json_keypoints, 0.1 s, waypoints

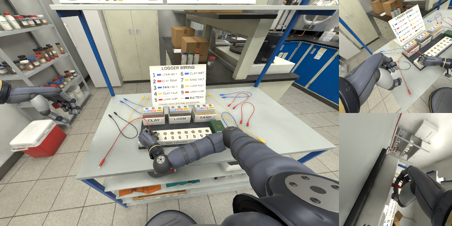R 531 -58 75, 86 -46 -24, 49 86 12, 0, tips 15 36 106, 19 56 108, 6 45 63, -10 43 56, -22 42 51. L 499 201 303, -17 -30 -94, -87 50 0, 26, tips 15 -26 124, 21 -67 125, 4 -67 125, -12 -68 122, -28 -70 109. Base. Head -19 43. Camera 127 -27 569, 69 -24 -68, -33 -94 0
{"right": {"points": [427.6, -2.9, 103.0, 525.6, -66.2, 73.3, 535.4, -48.9, 75.7], "thumb": [15.5, 36.3, 105.8], "index": [18.6, 56.1, 107.5], "middle": [6.2, 45.2, 62.9], "ring": [-10.2, 42.6, 55.7], "little": [-21.9, 41.8, 50.6]}, "left": {"points": [519.1, 236.8, 416.0, 479.1, 212.7, 303.2, 518.7, 189.9, 303.2], "thumb": [15.2, -26.2, 123.9], "index": [20.9, -66.9, 125.1], "middle": [4.1, -67.0, 125.4], "ring": [-12.4, -68.0, 121.7], "little": [-27.6, -69.7, 109.0]}, "base": [0.0, 0.0, 0.000], "head": [-0.335, 0.748]}

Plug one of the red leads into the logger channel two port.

{"right": {"points": [427.9, -7.4, 94.7, 525.7, -70.6, 64.0, 535.5, -53.4, 66.3], "thumb": [20.1, 52.6, 96.2], "index": [22.7, 37.9, 94.5], "middle": [6.1, 43.9, 64.4], "ring": [-10.6, 41.9, 56.2], "little": [-21.4, 41.6, 50.9]}, "left": {"points": [520.4, 235.7, 415.9, 480.3, 211.8, 303.0, 519.5, 189.4, 302.9], "thumb": [15.2, -27.1, 124.4], "index": [21.0, -67.0, 125.7], "ring": [-12.4, -68.2, 121.7], "little": [-27.6, -69.6, 108.9]}, "base": [-0.1, 0.0, 0.000]}
